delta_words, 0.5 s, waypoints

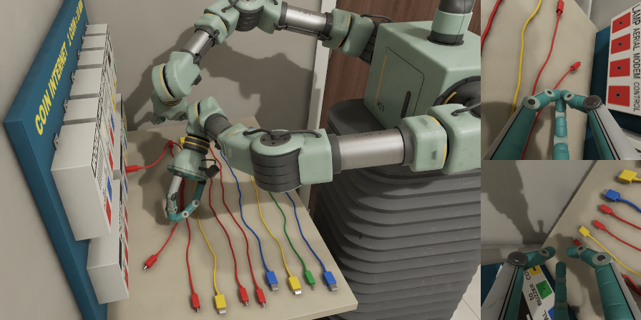R -201 523 950, -22 71 67, 23 70 -68, 21, tips 0 -19 147, 16 9 146, -16 9 146. L -148 608 637, -29 71 -65, -29 -71 -64, 0, tips 0 6 146, 5 -3 147, -6 -3 146. Base. Camera 1504, 0 58 81, 100 0 0

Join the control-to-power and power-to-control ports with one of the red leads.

R left 2 down 6 near 1 cw 5 open 1t500500500i500500500m500500500 L up 20 near 1 tipaway 0 open 1t500497498i495502497m504501498 B500500500
